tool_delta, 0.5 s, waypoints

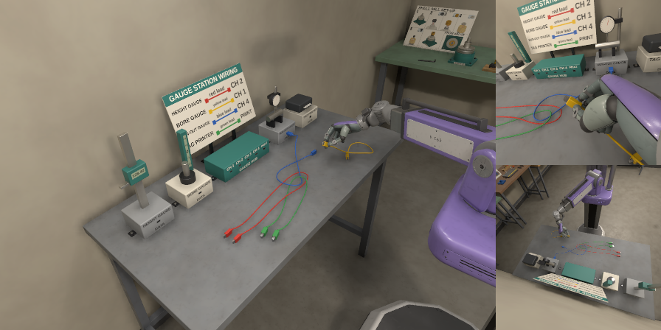R 280 762 1161, -55 64 -53, -67 3 74, 2, tips 18 54 115, 20 74 123, 3 67 126, -8 25 74, -19 28 73. Base. Camera 1720, -4 58 81, 100 6 0

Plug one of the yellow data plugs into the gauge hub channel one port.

R590555585521531556498t499519486i500486498m501491497r500500502l503500499 B500500500
